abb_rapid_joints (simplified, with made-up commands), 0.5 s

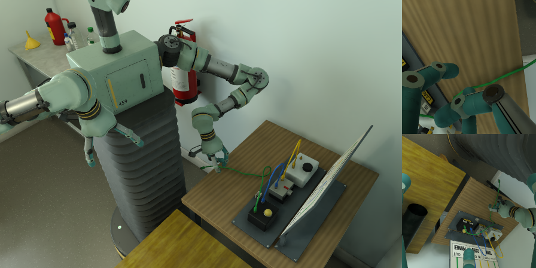R joints 124 51 -92 117 -83 113 111, 339 -186 1277, -15 22 -96, -20 95 25, 142, tips 0 -82 147, 71 41 147, -71 41 147. L joints 63 46 -102 138 70 -109 152, 360 195 892, 33 6 -94, -89 -32 -33, 34, tips 0 -29 102, 20 -11 146, -20 -11 146. Torso joints 468. Base. Camera 1003 -361 1890, -58 43 -69, 63 78 -4
T_ROB_R: MoveAbsJ [124.4,50.9,-92.0,117.5,-83.4,112.7,111.4], v10, fine, tool0;
T_ROB_R: g_MoveTo 142.1;
T_ROB_R: Set_thumb [0.0,-81.8,146.7];
T_ROB_R: Set_index [70.7,40.8,146.7];
T_ROB_R: Set_middle [-70.7,40.8,146.7];
T_ROB_L: MoveAbsJ [63.2,45.6,-102.3,137.8,70.0,-109.1,151.9], v10, fine, tool0;
T_ROB_L: g_MoveTo 33.8;
T_ROB_L: Set_thumb [0.0,-28.8,102.1];
T_ROB_L: Set_index [20.0,-11.4,146.1];
T_ROB_L: Set_middle [-20.0,-11.1,146.5];
Set_torso [468.3];
Set_base [0.0,0.0,0.0];

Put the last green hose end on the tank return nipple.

T_ROB_L: MoveAbsJ [54.0,54.8,-100.8,135.6,73.1,-88.3,140.5], v300, fine, tool0;
T_ROB_L: g_MoveTo 33.7;
T_ROB_L: Set_thumb [0.0,-28.7,102.1];
T_ROB_L: Set_index [20.5,-11.7,145.9];
T_ROB_L: Set_middle [-19.9,-10.9,146.5];
Set_base [0.0,0.1,0.0];
